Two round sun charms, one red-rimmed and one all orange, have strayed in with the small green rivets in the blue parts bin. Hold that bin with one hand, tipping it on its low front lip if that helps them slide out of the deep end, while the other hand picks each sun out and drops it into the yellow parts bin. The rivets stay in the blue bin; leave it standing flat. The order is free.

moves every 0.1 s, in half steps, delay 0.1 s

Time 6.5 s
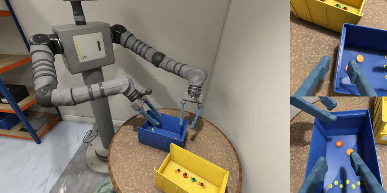C534 R516634391565574481472500404047e392586385 L548636381477582447408500540035e520585487

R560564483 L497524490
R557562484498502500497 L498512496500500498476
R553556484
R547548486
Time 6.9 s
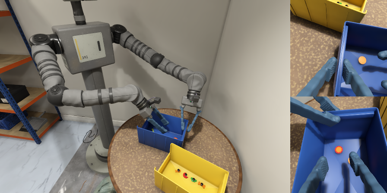C534 R526644388564574481472500404044e401589392 L547639379477582447408500540002e519585485

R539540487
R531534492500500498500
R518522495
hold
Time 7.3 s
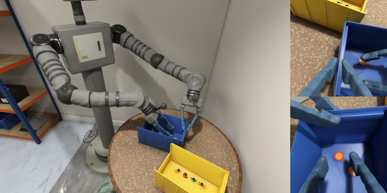C534 R531650386565574481471500404044e406591398 L547639379477582447408500540002e519585486

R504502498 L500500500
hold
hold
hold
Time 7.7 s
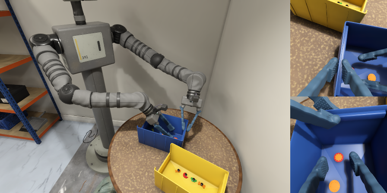C534 R532651386565573481471500404044e407591398 L547639379477582447408500540002e519585486

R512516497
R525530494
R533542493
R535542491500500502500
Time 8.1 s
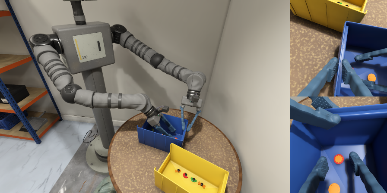C534 R535655385565574481472500404044e411592402 L547639379477582447408500540002e519585486

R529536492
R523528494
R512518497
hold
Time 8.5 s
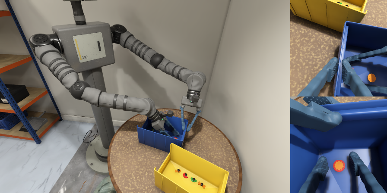C534 R539660384564574481472500404044e417592409 L547639379477582447408500540002e519585486

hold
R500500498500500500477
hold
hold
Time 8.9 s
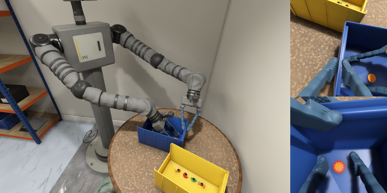C534 R539660384564574481472500404044e417592409 L547639379477582447408500540002e519585486

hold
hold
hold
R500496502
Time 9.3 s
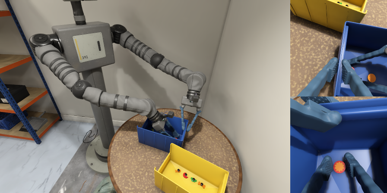C534 R539660383564574481472500404024e417592409 L547639379477582447408500540002e519585486

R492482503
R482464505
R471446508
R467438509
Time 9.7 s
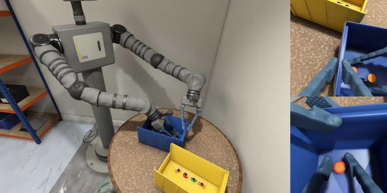C534 R537655384564574481472500404024e413591404 L547639379477582447408500540002e519585486

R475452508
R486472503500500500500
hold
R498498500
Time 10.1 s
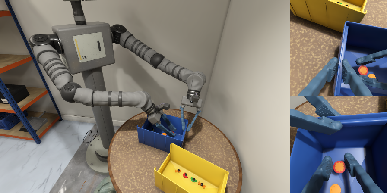C534 R534649385564574480471500404024e409590399 L547639379477582447408500540002e519585486

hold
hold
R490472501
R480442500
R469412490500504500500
